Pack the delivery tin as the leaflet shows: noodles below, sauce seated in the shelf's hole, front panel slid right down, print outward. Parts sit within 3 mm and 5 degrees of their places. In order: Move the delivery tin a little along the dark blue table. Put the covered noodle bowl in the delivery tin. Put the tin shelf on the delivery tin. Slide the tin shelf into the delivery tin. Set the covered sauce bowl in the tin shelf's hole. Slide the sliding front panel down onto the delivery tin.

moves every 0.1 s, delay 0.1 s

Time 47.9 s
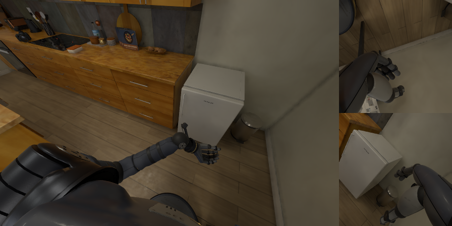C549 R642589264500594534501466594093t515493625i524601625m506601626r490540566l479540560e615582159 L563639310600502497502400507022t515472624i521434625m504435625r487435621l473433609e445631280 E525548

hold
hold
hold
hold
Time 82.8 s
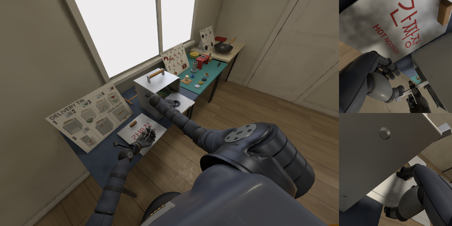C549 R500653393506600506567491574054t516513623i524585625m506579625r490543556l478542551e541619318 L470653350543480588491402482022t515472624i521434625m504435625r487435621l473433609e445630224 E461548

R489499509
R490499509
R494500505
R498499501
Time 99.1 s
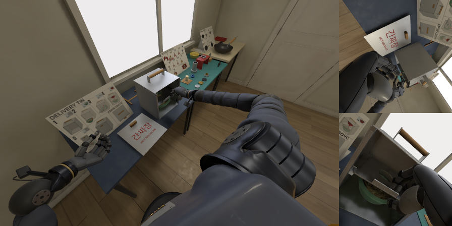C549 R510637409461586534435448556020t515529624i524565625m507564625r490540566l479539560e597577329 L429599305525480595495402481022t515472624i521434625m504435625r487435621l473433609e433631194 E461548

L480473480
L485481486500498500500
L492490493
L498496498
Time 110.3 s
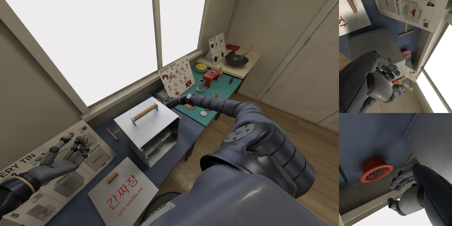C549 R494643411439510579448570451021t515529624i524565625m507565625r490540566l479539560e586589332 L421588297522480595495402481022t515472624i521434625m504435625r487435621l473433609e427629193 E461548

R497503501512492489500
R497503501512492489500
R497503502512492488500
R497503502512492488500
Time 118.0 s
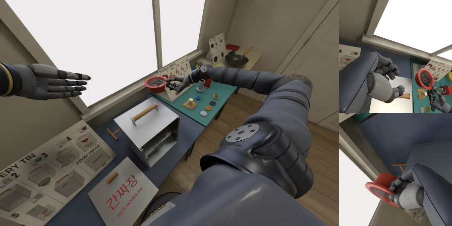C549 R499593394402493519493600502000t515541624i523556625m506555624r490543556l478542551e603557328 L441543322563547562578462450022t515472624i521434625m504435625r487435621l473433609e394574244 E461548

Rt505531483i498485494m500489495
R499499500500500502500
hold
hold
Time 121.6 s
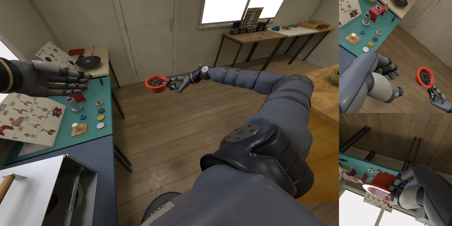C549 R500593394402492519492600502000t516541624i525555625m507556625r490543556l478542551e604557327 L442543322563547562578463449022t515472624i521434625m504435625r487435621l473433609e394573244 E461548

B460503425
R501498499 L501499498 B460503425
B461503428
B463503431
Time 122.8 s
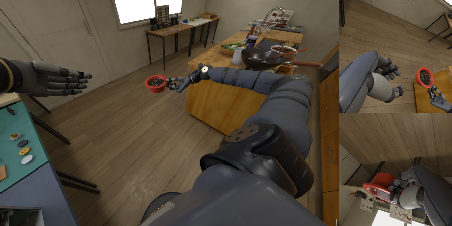C549 R499593394402492519492600502000t516541624i525555625m507556625r490543556l478542551e603557328 L442543321563547562578463450022t515472624i521434625m504435625r487435621l473433609e394573245 E461548

B494500527
R499497498 L499499496 B494500524
R500497497 L500498496
B499501502
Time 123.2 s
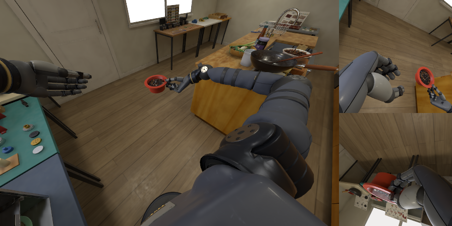C549 R499593394402492519492600502000t516541624i525555625m507556625r490543556l478542551e603558329 L442543321563547562578463449022t515472624i521434625m504435625r487435621l473433609e394574245 E461548

Rt505533482 L502501503 B499501501
L501501503 B499501503
B499501505
R499497498 B498501507
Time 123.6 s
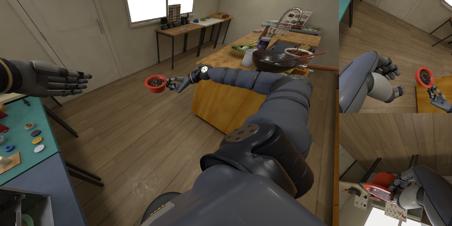C549 R499594394402492519492600501000t516541624i525555625m507556625r490543556l478542551e603557327 L442543321563547562578463450022t515472624i521434625m504435625r487435621l473433609e394573244 E461548

B497501508
B497501510
B497501512
B497501513
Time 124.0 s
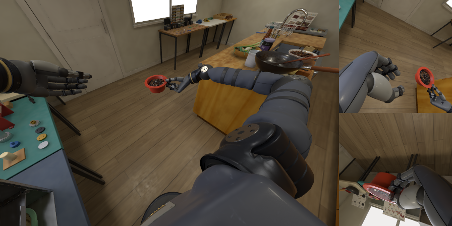C549 R499593394402492519492600502000t516541624i525555625m507556625r490543556l478542551e603557328 L442543321563547562578463449022t515472624i521434625m504435625r487435621l473433609e394573245 E461548

B497501514
B496500514
B496500515
B496500516
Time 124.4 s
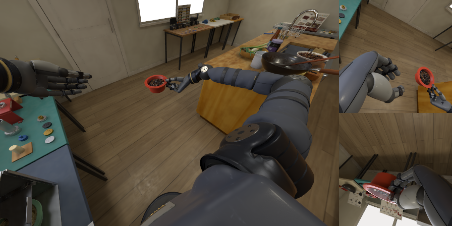C549 R499593394402492519492600502000t516541624i525555625m507556625r490543556l478542551e603557328 L442543321563547562578463449022t515472624i521434625m504435625r487435621l473433609e394573245 E461548

B495500517
B495500517
B495500518
B495500518
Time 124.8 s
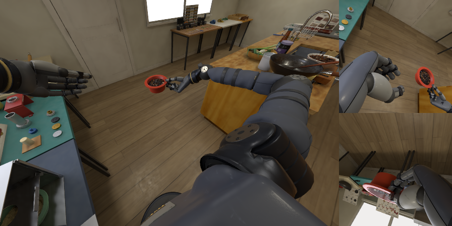C549 R499593394402492519492600502000t516541624i525555625m507556625r490543556l478542551e603557328 L442543321563547562578463449022t515472624i521434625m504435625r487435621l473433609e394573245 E461548

B495500518
B495500518
B495500517
B496500517
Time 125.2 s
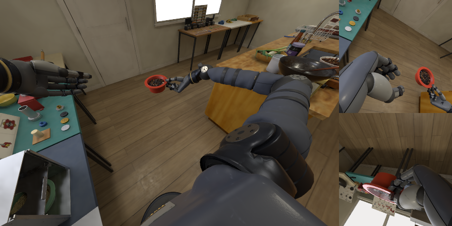C549 R499593394402492519492600502000t516541624i525555625m507556625r490543556l478542551e603557328 L442543321563547562578463449022t515472624i521434625m504435625r487435621l473433609e394573245 E461548

B496500517
Rt506533482 B495500516
B495500515
B496500514
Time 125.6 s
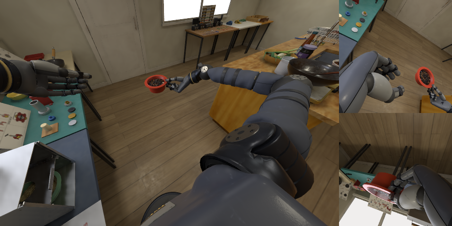C549 R499593394402492519492600502000t516541624i525555625m507556625r490543556l478542551e603557328 L442543321563547562578463449022t515472624i521434625m504435625r487435621l473433609e394573245 E461548

B497500513
B497500512
B497501511
B497501510
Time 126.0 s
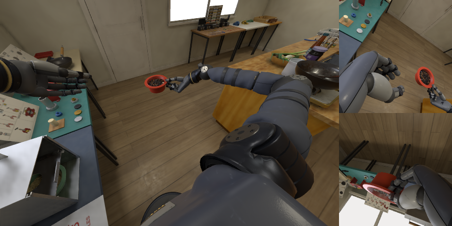C549 R499593394402492519492600502000t516541624i525555625m507556625r490543556l478542551e603557328 L442543321563547562578463449022t515472624i521434625m504435625r487435621l473433609e394573244 E461548

B497501509
B498501508
B498501506
B498501504
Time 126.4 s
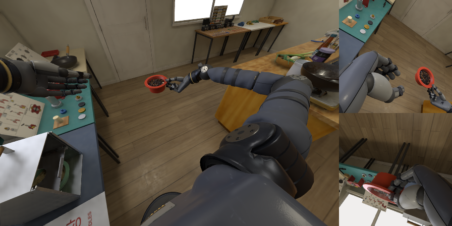C549 R499593394402492519492600502000t516541624i525555625m507556625r490543556l478542551e603557328 L442543321563547562578463449022t515472624i521434625m504435625r487435621l473433609e394573245 E461548

B499501503
hold
hold
hold
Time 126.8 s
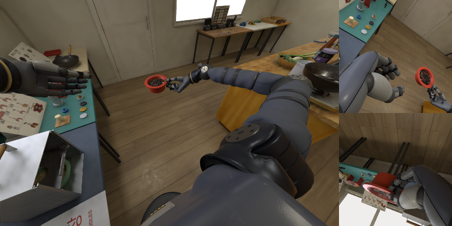C549 R499593394402492519492600502000t516541624i525555625m507556625r490543556l478542551e603557328 L442543321563547562578463449022t515472624i521434625m504435625r487435621l473433609e394573245 E461548

B500500500
hold
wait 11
Rt506534481i496488495
hold
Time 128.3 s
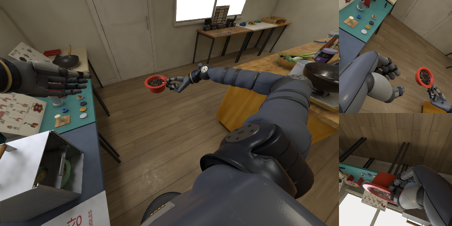C549 R499593394402492519492600502000t516541624i525555625m507556625r490543556l478542551e603557328 L442543321563547562578463449022t515472624i521434625m504435625r487435621l473433609e394573245 E461548

hold
B500500504
B500500508
B500500511
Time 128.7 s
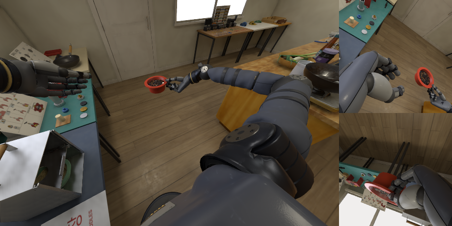C549 R499593394402492519492600502000t516542624i524556625m507556625r490543556l478542551e603557328 L442543321563547562578463449022t515472624i521434625m504435625r487435621l473433609e394573245 E461548

B500500508
hold
hold
hold
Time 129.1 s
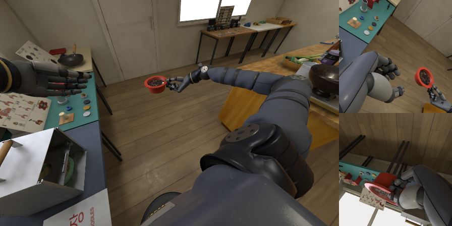C549 R499593394402492519492600502000t516542624i524556625m507556625r490543556l478542551e603557328 L442543321563547562578463449022t515472624i521434625m504435625r487435621l473433609e394573245 E461548

hold
hold
hold
hold
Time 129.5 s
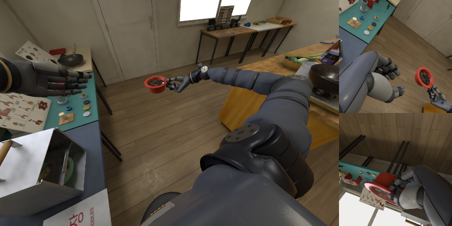C549 R499593394402492519492600502000t516542624i524556625m507556625r490543556l478542551e603557328 L442543321563547562578463449022t515472624i521434625m504435625r487435621l473433609e394573245 E461548

hold
hold
hold
hold
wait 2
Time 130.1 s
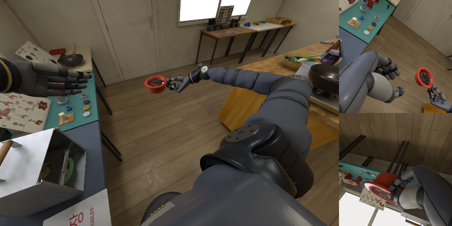C549 R499593394402492519492600502000t516542624i524556625m507556625r490543556l478542551e603557328 L442543321563547562578463449022t515472624i521434625m504435625r487435621l473433609e394573245 E461548

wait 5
E504500
E518503
E540507
E568512
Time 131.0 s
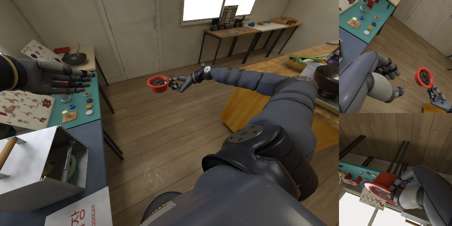C549 R510593394404492525492600502000t516542624i524556625m507556625r490543556l478542551e610557321 L448543326567547558574463444022t515472624i521434625m504435625r487435621l473433609e395573252 E465549

E596517
E621522
E642526
Rt505533481m499489495 E657529
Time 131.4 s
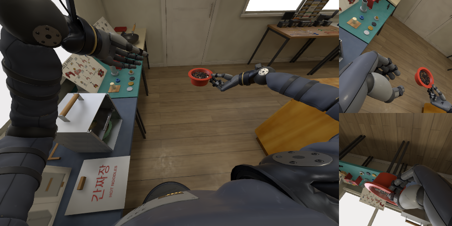C554 R586591374426492567494600506000t516542624i524556625m507556625r490543556l478542551e640555264 L499541342586547520540463416022t515472624i521434625m504435625r487435621l473433609e418572302 E492554

E667530
E670530
E667530
E658528
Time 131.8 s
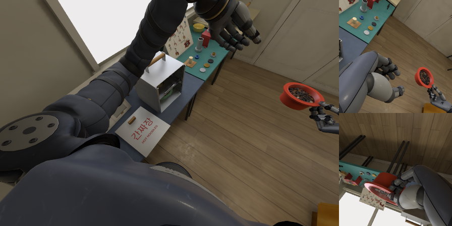C562 R661589285491492599499600508000t516542624i524557625m507556625r490543556l478542551e626553166 L575539319577547457473463411022t515472624i521434625m504435625r487435621l473433609e488569344 E535561

E642526
E622522
E597518
E568512
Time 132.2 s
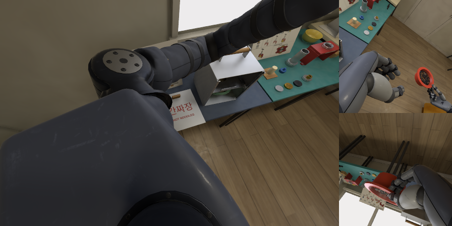C568 R664587194546492588504600507000t516542624i524557625m507556625r490543556l478542551e570552113 L610537269542547422429463440022t515472624i521434625m504435625r487435621l473433609e550568337 E567567

E539507
hold
hold
hold
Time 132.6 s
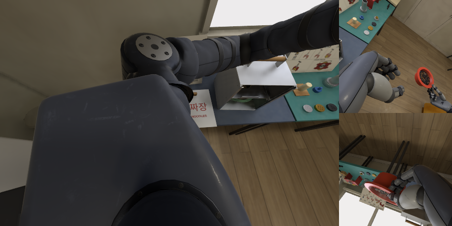C569 R657587173557492581505600507000t516542624i524557625m507556625r490543556l478542551e553551106 L614537255531547417422463450022t515472624i521434625m504435625r487435621l473433609e564567331 E575569

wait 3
E497499
E484496
E461491
E431484
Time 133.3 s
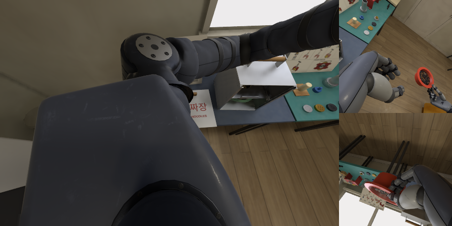C569 R659587178555492583505600507000t516542624i524557625m507556625r490543556l478542551e558551107 L613537259534547418424463447022t515472624i521434625m504435625r487435621l473433609e560567333 E573568

E401478
E374472
E355467
E343464
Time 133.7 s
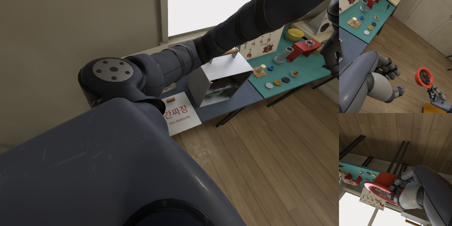C563 R668589248514492599501600508000t516542624i524557625m507556625r490543556l478542551e607553140 L593538301565547440453463420022t515472624i521434625m504435625r487435621l473433609e514569345 E548563

E340463
E345465
E358468
E378472
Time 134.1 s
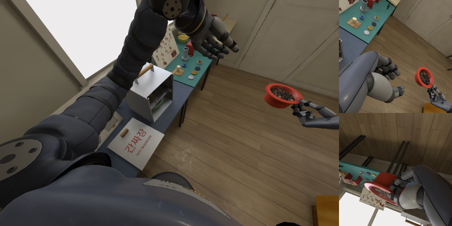C554 R622592347448492585496600507000t516542624i524557625m507556625r490543556l478542551e643556225 L529541339588547496515463408022t515472624i521434625m504435625r487435621l473433609e440572323 E508554

E406478
E438486
hold
hold
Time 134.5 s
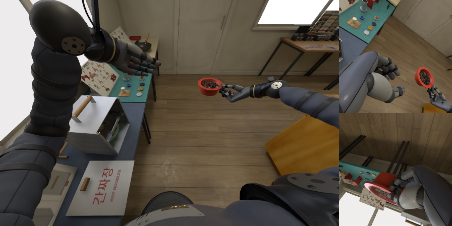C549 R568593382419492558493600505000t516542624i524557625m507556625r490543556l478542551e635557278 L485543339583547531550463422022t515472624i521434625m504435625r487435621l473433609e410573289 E486548

hold
hold
hold
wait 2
B504500498
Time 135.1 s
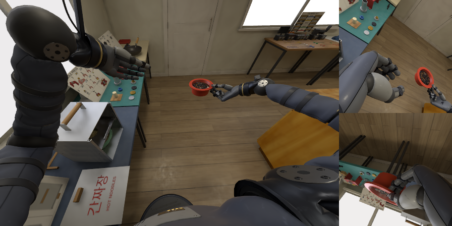C549 R563593384417492555493600505000t516542624i524557625m507556625r490543556l478542551e634557282 L482543339582547533552463423022t515472624i521434625m504435625r487435621l473433609e408574287 E484548

B516500494
B532500488
Rt504533482 B545499482
B549499479
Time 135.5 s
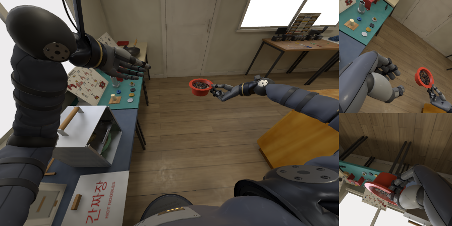C548 R563593384417492555493600505000t516542624i524557625m507556625r490543556l478542551e634558283 L482542339582547533552463423022t515472624i521434625m504435625r487435621l473433609e408574288 E484548

B546499482
B535499487
B519500492
B505500503
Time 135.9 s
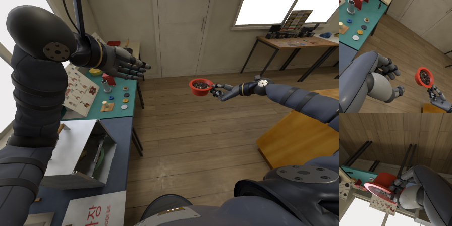C549 R563594383417492555493600504000t516542624i524557625m507556625r490543556l478542551e634557279 L482544338582547532552462423022t515472624i521434625m504435625r487435621l473433609e409573284 E484548

B500500518
B499500535
R496499502 L496501501 B499500549
B500500560
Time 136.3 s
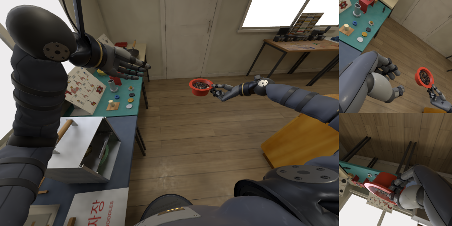C548 R563593384417492555493600505000t516542624i524557625m507556625r490543556l478542551e633558283 L482543339582547533552463423022t515472624i521434625m504435625r487435621l473433609e408574287 E484548

B501500567
R498498498 B500500569
L499498495 B499500567
B499500561
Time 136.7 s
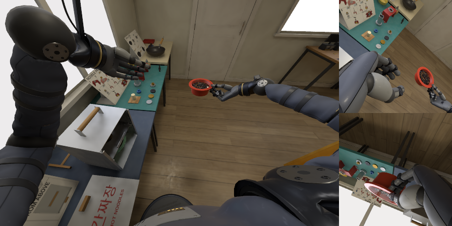C549 R563593384417492555493600505000t516542624i524557625m507556625r490543556l478542551e634558282 L482543339582547533552463423022t515472624i521434625m504435625r487435621l473433609e408574286 E484548

B500500551
R501500501 B500500537
L502500501 B500500522
R502499499 L503499499 B498500510
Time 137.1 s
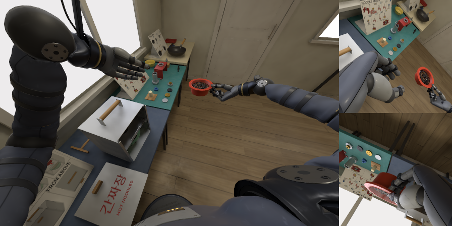C549 R563594384417492555493600504000t516542624i524557625m507556625r490543556l478542551e634558282 L482543339582547533552463423022t515472624i521434625m504435625r487435621l473433609e409574286 E484548

R503498497 B489500512
B476499525
R499496496 B463498542
R496495495 L497497492 B452497554
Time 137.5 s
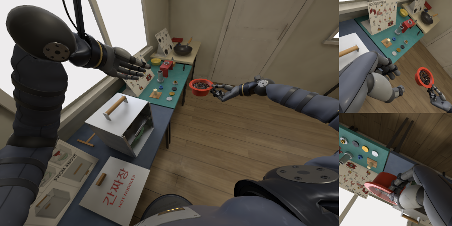C549 R563594383417492555493600504000t516542624i524557625m507556625r490543556l478542551e633557280 L482543338582547532552463423022t515472624i521434625m504435625r487435621l473433609e408573285 E484548

B444497562
B441496565
R501498499 B441496566
L502500501 B444497561
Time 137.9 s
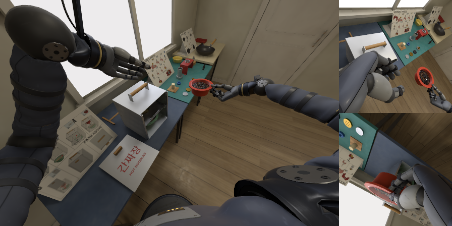C548 R563593384417492555493600505000t516542624i524557625m507556625r490543556l478542551e634558283 L482543339582547533552463423022t515472624i521434625m504435625r487435621l473433609e408574287 E484548

B452497552
R501500501 B463498541
L500501502 B475499526
L501502504 B489499510
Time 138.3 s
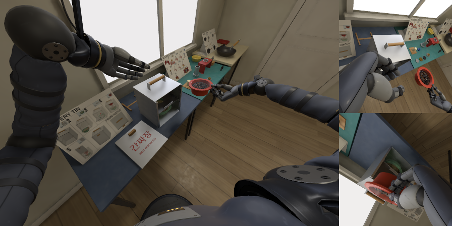C548 R563593384417492555493600505000t516542624i524557625m507556625r490543556l478542551e634558284 L482542339582547533552463423022t515472624i521434625m504435625r487435621l473433609e408574288 E484548

R503502503 L503502505
hold
hold
R498497498 L498498497
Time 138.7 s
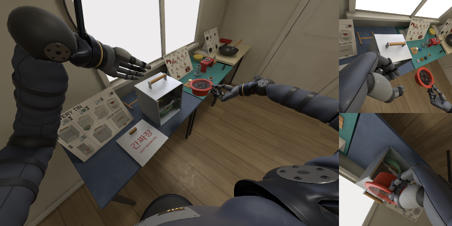C549 R563594383417492555493600504000t516542624i524557625m507556625r490543556l478542551e633557281 L482543339582547533552463423022t515472624i521434625m504435625r487435621l473433609e408574286 E484548

hold
hold
hold
hold
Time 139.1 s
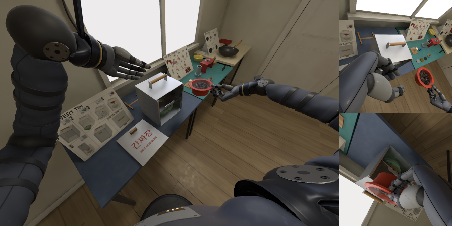C549 R563593383417492555493600505000t516542624i524557625m507556625r490543556l478542551e634557282 L482543339582547533552463423022t515472624i521434625m504435625r487435621l473433609e408574287 E484548

hold
R493505498 L501510500501500504500 B500500500
R486514497501499501500 L502523503501501509500
R479524496500498501500 L504536507502502513500
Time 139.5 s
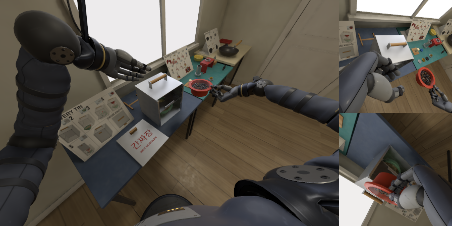C549 R561597383417491555493600505000t516542624i524557625m507556625r490543556l478542551e633560283 L483548340579552533554467423022t515472624i521434625m504435625r487435621l473433609e408575286 E484548

R475530497 L505546510502502516500
R473534495500498500500 L506550509502502518500
R472534494 L506550509503502519500
R472534494500498501500 L507551508503502519500e502507498
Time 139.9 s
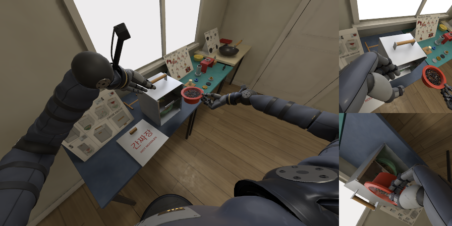C549 R549611381415492553493600504000t516542624i524557625m507556625r490543556l478542551e630569287 L485570344563570532558485420022t515472624i521434625m504435625r487435621l473433609e408580284 E484548

R471533495 L507551508503502519500e505505500
R470531499501498500500 L506551509503502519500e507507501
R470527503501498500500 L507551509502502518500e510509502
R474519505 L507551509502501518500e512509503
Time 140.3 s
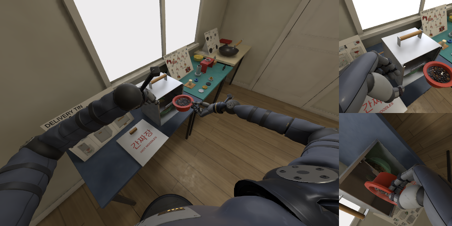C549 R536625380414492550493600505000t516542624i524557625m507556625r490543556l478542551e623580292 L487593348542585533557504418022t515472624i521434625m504435625r487435621l473433609e411583284 E484548

R481510506500499501500 L507551509503501519500e515508504
R490503504 L507551508503502519500e517509504
L508551508503502518500e519510504
R500499499 L508551508503502518500e522510504
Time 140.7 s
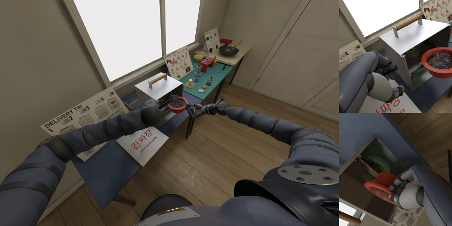C549 R531628382413491549493600504000t516542624i524557625m507556625r490543556l478542551e619584295 L489616353518592535551522417022t515472624i521434625m504435625r487435621l473433609e418587286 E484548

Ri498488495 L508551508503502519500e525511504
L507552508503502519500e528512503
L507551508502502518500e530513502
L506540507502502514500e527511501
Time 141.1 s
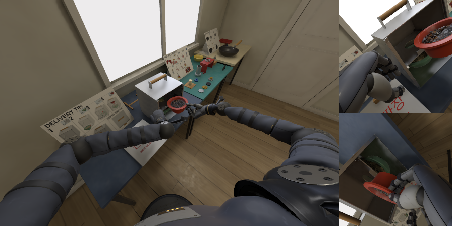C549 R531628382413492549493600504000t516542624i525556625m507557625r490543556l478542551e619584295 L491639357492592538539538416022t515472624i521434625m504435625r487435621l473433609e430592288 E484548

L504528504502501510500e520508500
L501514502501500505500
L500504500
L500500499500500500500
